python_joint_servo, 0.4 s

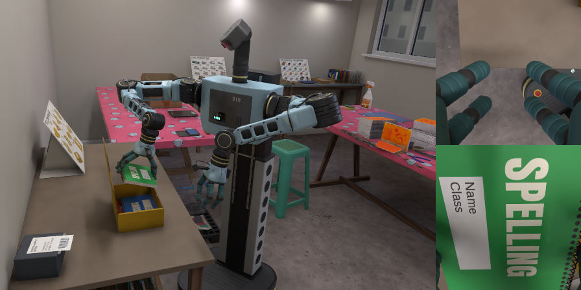R joints 84 63 -100 133 61 -87 108, 399 -235 138, 24 -19 -95, 78 -54 30, 112, tips 18 -71 127, 19 73 127, -19 73 127, -19 -71 128. L joints 115 46 -126 121 -94 54 -51, 442 132 161, 21 -15 -96, -57 -82 0, 30, tips 19 23 131, 19 -23 131, -19 -24 131, -19 23 131. Torso joints 693. Base. Camera 1297 702 729, -80 -50 -34, -55 83 6
right.servo_j([1.474, 1.097, -1.739, 2.314, 1.069, -1.518, 1.879])
right.gripper.move(0.112)
right.move_thumb(0.018, -0.071, 0.127)
right.move_index(0.019, 0.073, 0.127)
right.move_middle(-0.019, 0.073, 0.127)
right.move_ring(-0.019, -0.071, 0.128)
left.servo_j([2.006, 0.799, -2.201, 2.121, -1.646, 0.942, -0.885])
left.gripper.move(0.030)
left.move_thumb(0.019, 0.023, 0.131)
left.move_index(0.019, -0.023, 0.131)
left.move_middle(-0.019, -0.024, 0.131)
left.move_ring(-0.019, 0.023, 0.131)
torso.move(0.693)
base.move(0.000, 0.000, 0.000)

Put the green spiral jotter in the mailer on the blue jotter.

right.servo_j([1.455, 0.890, -1.753, 2.238, 0.931, -1.595, 2.009])
right.gripper.move(0.111)
right.move_thumb(0.018, -0.040, 0.134)
right.move_index(0.019, 0.019, 0.133)
right.move_middle(-0.019, 0.018, 0.133)
right.move_ring(-0.019, -0.029, 0.135)
left.servo_j([2.006, 0.811, -2.202, 2.126, -1.649, 0.951, -0.889])
left.move_index(0.019, -0.023, 0.132)
